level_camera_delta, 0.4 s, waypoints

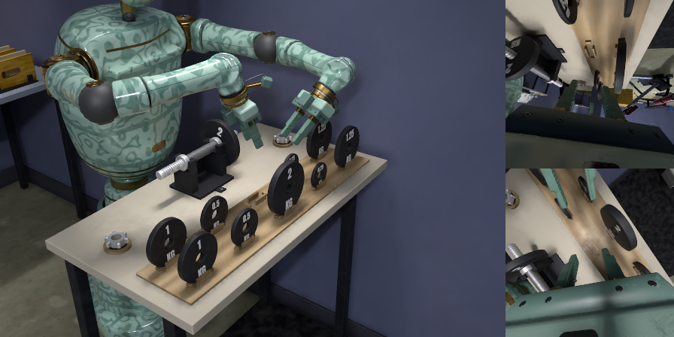R -13 620 1304, 30 94 18, 48 1 -87, 44. L 87 640 1360, -62 70 -35, 50 0 -87, 44. Base. Camera 809, -1 48 88, 100 2 0

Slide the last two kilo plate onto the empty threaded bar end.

R562526428500453499500 L528525457499453499500 B500500500
